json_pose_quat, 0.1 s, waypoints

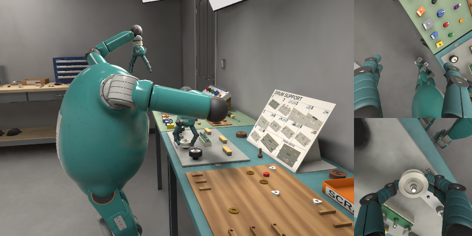R 332 -10 34, -1 2 -100, -67 74 2, 48, tips 0 -33 145, 12 32 146, -12 33 146. L 249 542 348, 5 2 -100, 65 -76 2, 126, tips 0 75 145, 12 -74 147, -12 -74 147. Base. Camera -123 -1192 469, 32 92 -24, 94 -34 -2
{"right": {"position": [0.332, -0.010, 0.034], "rotation": [0.002, 0.361, -0.932, -0.013], "gripper": 0.048, "thumb": [0.000, -0.033, 0.145], "index": [0.012, 0.032, 0.146], "middle": [-0.012, 0.033, 0.146]}, "left": {"position": [0.249, 0.542, 0.348], "rotation": [0.000, 0.939, 0.344, 0.026], "gripper": 0.126, "thumb": [0.000, 0.075, 0.145], "index": [0.012, -0.074, 0.147], "middle": [-0.012, -0.074, 0.147]}, "base": [0.000, 0.000, 0.000]}

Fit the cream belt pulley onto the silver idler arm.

{"right": {"rotation": [0.004, 0.356, -0.935, -0.009], "gripper": 0.043, "thumb": [0.000, -0.034, 0.145], "index": [0.012, 0.033, 0.146], "middle": [-0.012, 0.034, 0.146]}, "left": {"rotation": [0.000, 0.938, 0.344, 0.027]}}
